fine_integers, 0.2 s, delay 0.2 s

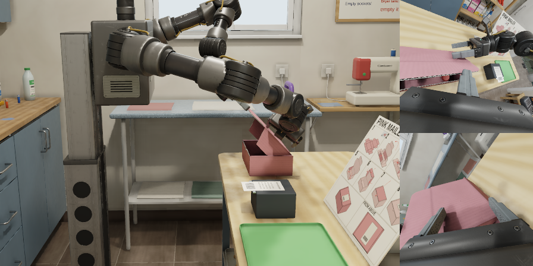R 586 -78 979, 1 87 -49, 75 -34 -57, 100. L 464 -39 1074, 59 -54 -59, -39 -84 37, 0. Base. Camera 229 -1747 1385, 4 97 -23, 100 -4 -1
58636,-7784,97906,-19469,-8645,-5217,9979,46355,-3932,107447,23998,-3077,9993,0,0,0,0

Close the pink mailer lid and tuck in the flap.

59671,-7819,95130,-20069,-6809,-4148,9965,45100,-3959,104755,23495,-3478,11378,26,4,0,3
